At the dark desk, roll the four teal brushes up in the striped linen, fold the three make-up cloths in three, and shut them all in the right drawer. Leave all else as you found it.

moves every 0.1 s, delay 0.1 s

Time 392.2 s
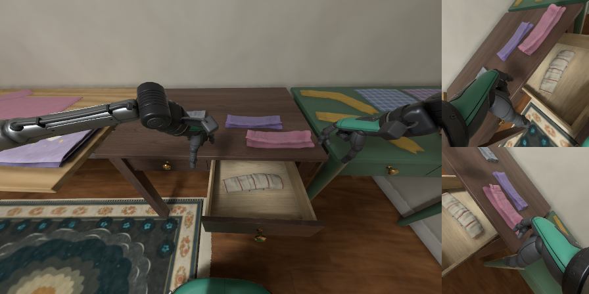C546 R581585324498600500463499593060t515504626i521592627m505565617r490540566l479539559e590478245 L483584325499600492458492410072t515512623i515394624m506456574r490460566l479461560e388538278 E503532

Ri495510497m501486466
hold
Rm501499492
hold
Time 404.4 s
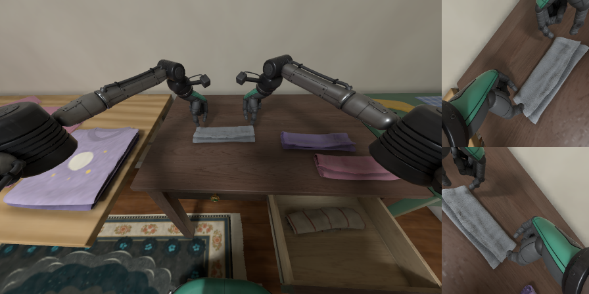C547 R523591370498597476466522592020t515522625i515571625m506543574r490540566l478539559e570540283 L476592371498597475459477412021t515478624i515429625m506456574r490460566l479461560e416540288 E503532

R488506504 L505507505501500500500
R488508505502500499500 L506509505501500500500
R489509504502500500500 L506511504502500500500
R492511501502500500500 L503512503
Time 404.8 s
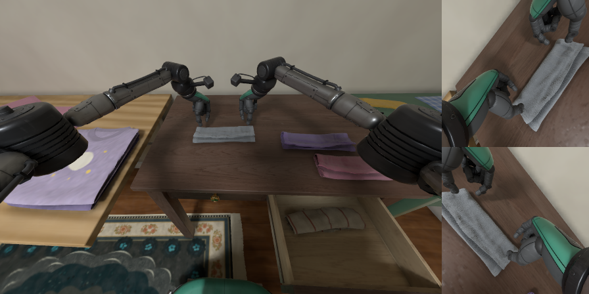C547 R519593372499597477466521592020t515522625i515571625m506543574r490540566l478539559e565541285 L478594374499597476459478412021t515478624i515429625m506456574r490460566l479461560e420541289 E503532

R494512499 L501513501
R497513498 L499513499
R499512498 L499514497
R500511498 L498512497
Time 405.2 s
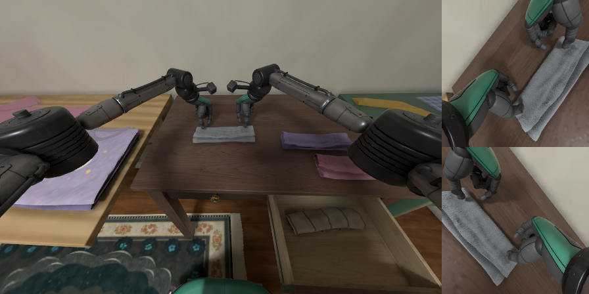C547 R517598373499598479466520592020t515522625i515571625m506543574r490540566l478539559e563543285 L480599375499597478459479411021t515478624i515429625m506456574r490460566l479461560e422543289 E503532

R499509497 L499509497
R499506497501500500500 L498506497
hold
hold
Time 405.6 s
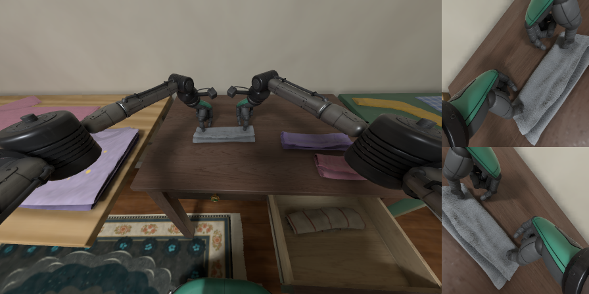C547 R517602374499598479466519592020t515522625i515571625m506543574r490540566l478539559e563545285 L480602375499597478459479411021t515478624i515429625m506456574r490460566l479461560e423545289 E503532

hold
R499500496t500506500i500496500 L498501496t500496500i500503500
R500500495 L497501495
R500500494t500506500i500496500 L497501494t500496500i500503500
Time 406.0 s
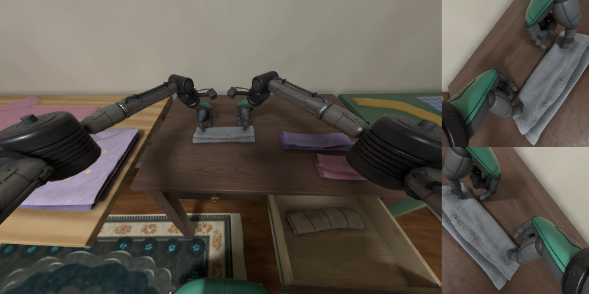C547 R517602373499598480466519592017t515525625i515570625m506543574r490540566l478539559e563545284 L480603375499598478459479411019t515476624i515430625m506456574r490460566l479461560e423545289 E503532

R500500494t500505500i500496500 L497501494t500496500i500503500
R500500495t500505500i500496500 L497501494i500503500
R500501495t500504500i500496500 L497501495t500497500i499503500
R500500495t500505500i500496500 L497501495t500497500i500503500
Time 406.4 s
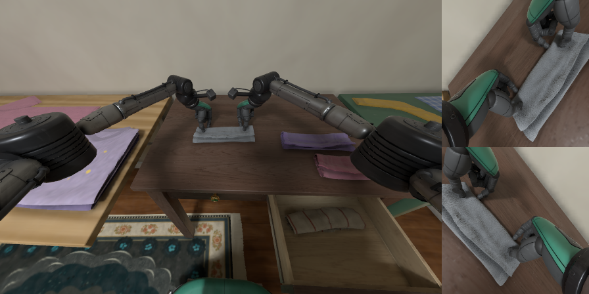C547 R517602372499598480466519592009t515531625i515566625m506543574r490540566l478539559e565545284 L479603374499598478459479411012t515472624i516433625m506456574r490460566l479461560e421545289 E503532

R500500495t500505500i500495500 L497501495i500503500
R500500495t500505500 L497501495t500497500i500504500
R500501495t500505500i501495500 L498501495i500504500
Rt500505500i501495500 L498502496t500498500i500504500
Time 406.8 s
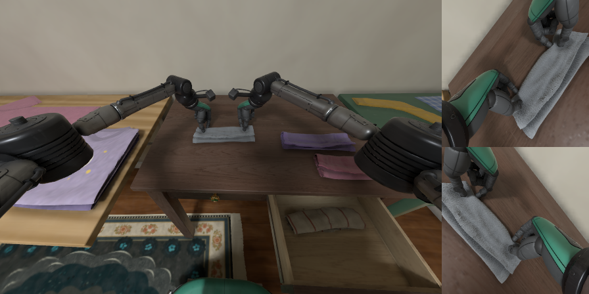C547 R518602371499598480466519592001t515536625i515561625m506543574r490540566l478539559e567546284 L479603373499598478459479411007t515468624i515437625m506456574r490460566l479461560e419545288 E503532

R499500497t500506500i501495500 Lt499498500i500504500
Rt499506500i500494500 Li501505500
Rt499508499i500494500 L498501497t500497501i501505500
Rt500508499i501492499 Li501506500
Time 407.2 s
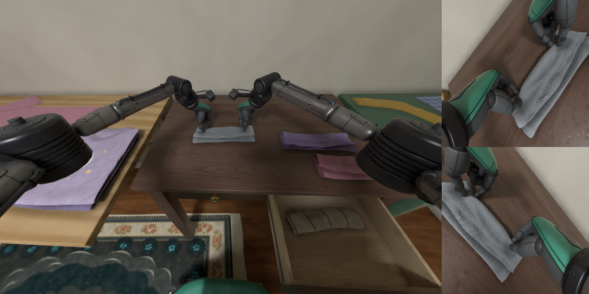C547 R518602371499598480466519592000t515539626i516558627m506543574r490540566l478539559e567546284 L479603373499597478459479411003t515467624i516441626m506456574r490460566l479461560e419545288 E503532

Ri501494498 Lt500496500i500506500
Rt501510497i502489497m500500499r500500499 Lt500494500i501506500
Rt501517495i503483495m500500497r500500497l501501498 Lt500493500i501507499
Rt501520494i503481494 Li501508498
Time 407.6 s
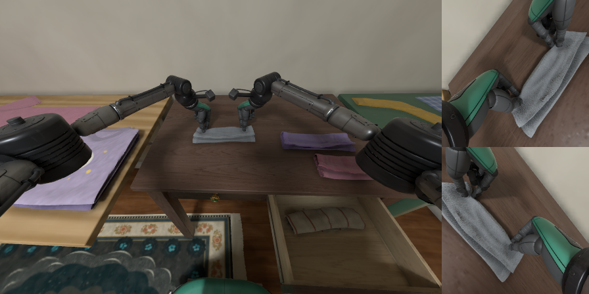C547 R518602371499598480466519592000t515539626i516556627m506543574r490540565l478539559e567546284 L479602372499598478459479411000t516465625i516444627m506456574r490460566l479461560e419545288 E503532

Rm500500497r500500497l501501497 Lt500493498
Rm500500497r500500497 Lt500489496i502512496m500500498r500500498l500500499
Rm500500497l500500498 L498503498t501484494i503516494m500500497r500500497l500500497
Rm500500497r500500497l500500498 Lt501483494i503517494m500500497l501500497
